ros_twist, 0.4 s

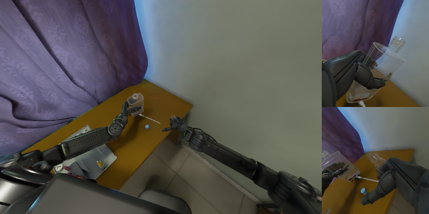R 470 79 872, 0 92 -40, 99 -5 -10, 29, tips 13 -12 102, 14 28 52, 4 31 57, -8 27 50, -20 33 46. L 539 272 897, 79 -56 -26, -62 -73 -30, 43, tips 13 -11 104, 17 -66 105, 3 -66 105, -11 -66 102, -23 -65 91. Base. Head 14 49. Camera 129 21 1396, 64 16 -75, 25 -97 0

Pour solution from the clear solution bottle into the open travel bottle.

right_twist: {linear: {x: 0.017, y: -0.040, z: 0.002}, angular: {x: -0.38, y: 0.12, z: -0.24}}
right_gripper: {position: 0.033}
right_thumb: {thumb_x: 0.000, thumb_y: 0.000, thumb_z: 0.000}
right_index: {index_x: 0.000, index_y: 0.000, index_z: 0.000}
right_middle: {middle_x: 0.000, middle_y: 0.000, middle_z: 0.000}
right_ring: {ring_x: 0.000, ring_y: 0.000, ring_z: 0.000}
right_little: {little_x: 0.000, little_y: 0.000, little_z: 0.000}
left_twist: {linear: {x: 0.011, y: -0.195, z: 0.005}, angular: {x: 0.31, y: -0.22, z: 0.43}}
left_gripper: {position: 0.028}
left_thumb: {thumb_x: 0.000, thumb_y: 0.000, thumb_z: 0.000}
left_index: {index_x: 0.000, index_y: 0.000, index_z: 0.000}
left_middle: {middle_x: 0.000, middle_y: 0.000, middle_z: 0.000}
left_ring: {ring_x: 0.000, ring_y: 0.000, ring_z: 0.000}
left_little: {little_x: 0.000, little_y: 0.000, little_z: 0.000}
cmd_vel: {linear: {x: 0.000, y: 0.000}, angular: {z: 0.000}}
head: {pan: 0.00, tilt: 0.00}
